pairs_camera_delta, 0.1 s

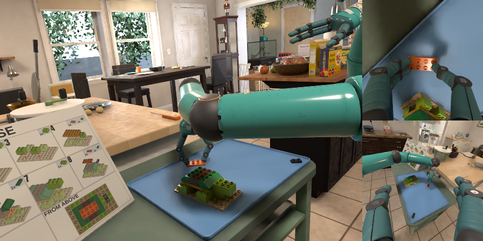R 373 -232 726, -87 49 -4, -27 -41 87, 126, tips 0 -75 146, 12 74 147, -12 74 147. L 49 126 854, 8 96 27, 100 -7 -5, 42, tips 0 28 147, 12 -31 147, -12 -32 147. Base. Camera 1182, -10 -96 -27

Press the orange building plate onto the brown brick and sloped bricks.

R: position x=+0 y=+0 z=+0 | L: position x=+0 y=+1 z=+0 rotation rx=-0.1 ry=+0.0 rz=+0.0 grip=-18 thumb thumb_x=+0 thumb_y=-8 thumb_z=-1 index index_x=+0 index_y=+2 index_z=+0 middle middle_x=+0 middle_y=+1 middle_z=+0
